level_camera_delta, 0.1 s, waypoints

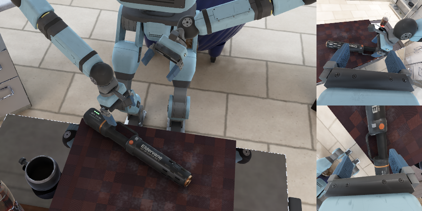R -117 1043 768, 32 93 -19, -60 4 -80, 94. L 11 875 822, -58 42 -69, -78 -6 62, 94. Camera 2135, 1 79 61, 100 -1 0

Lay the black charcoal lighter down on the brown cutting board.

R501497502500500499500 L500500500501499499500
